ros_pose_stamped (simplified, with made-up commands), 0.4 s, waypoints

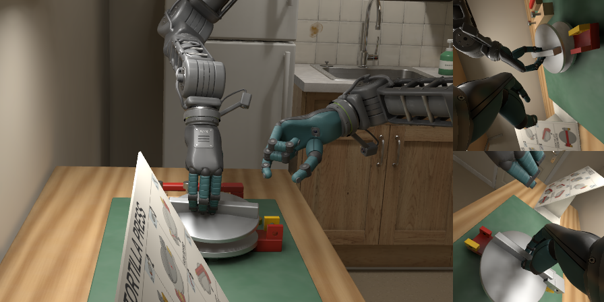R 309 31 94, -6 -17 -98, 32 93 -18, 12, tips 16 35 124, 21 63 125, 4 62 125, -12 61 121. L 241 178 186, 63 62 -46, -70 72 1, 20, tips 15 -23 124, 15 -71 125, 7 -44 74, -10 -40 66. Base. Camera 742 1114 496, -38 -89 -25, -92 38 4
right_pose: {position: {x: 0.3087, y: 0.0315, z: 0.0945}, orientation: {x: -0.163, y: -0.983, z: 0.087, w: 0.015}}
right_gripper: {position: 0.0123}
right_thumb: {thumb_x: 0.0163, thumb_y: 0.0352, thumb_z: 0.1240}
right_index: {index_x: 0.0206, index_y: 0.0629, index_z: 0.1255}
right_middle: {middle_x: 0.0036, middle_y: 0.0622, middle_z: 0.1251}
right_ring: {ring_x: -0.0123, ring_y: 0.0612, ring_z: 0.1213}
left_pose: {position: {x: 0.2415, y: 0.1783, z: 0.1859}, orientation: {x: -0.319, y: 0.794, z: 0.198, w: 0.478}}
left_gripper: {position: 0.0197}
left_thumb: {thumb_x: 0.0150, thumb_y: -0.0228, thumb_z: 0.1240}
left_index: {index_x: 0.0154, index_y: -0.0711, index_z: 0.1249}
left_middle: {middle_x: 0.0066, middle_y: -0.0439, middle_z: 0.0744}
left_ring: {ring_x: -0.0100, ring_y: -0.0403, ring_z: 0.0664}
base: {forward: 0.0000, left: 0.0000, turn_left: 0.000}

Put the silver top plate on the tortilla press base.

right_pose: {position: {x: 0.3094, y: 0.0304, z: 0.0975}, orientation: {x: -0.116, y: -0.990, z: 0.080, w: 0.023}}
right_gripper: {position: 0.0000}
right_thumb: {thumb_x: 0.0153, thumb_y: 0.0582, thumb_z: 0.1150}
right_index: {index_x: 0.0206, index_y: 0.0469, index_z: 0.1195}
right_middle: {middle_x: 0.0041, middle_y: 0.0560, middle_z: 0.1217}
right_ring: {ring_x: -0.0125, ring_y: 0.0585, ring_z: 0.1201}
left_pose: {position: {x: 0.2417, y: 0.1782, z: 0.1859}, orientation: {x: -0.319, y: 0.794, z: 0.198, w: 0.478}}
left_gripper: {position: 0.0196}
left_thumb: {thumb_x: 0.0151, thumb_y: -0.0225, thumb_z: 0.1241}
left_index: {index_x: 0.0154, index_y: -0.0713, index_z: 0.1249}
left_middle: {middle_x: 0.0066, middle_y: -0.0439, middle_z: 0.0738}
left_ring: {ring_x: -0.0100, ring_y: -0.0403, ring_z: 0.0662}
base: {forward: 0.0000, left: -0.0001, turn_left: 0.000}
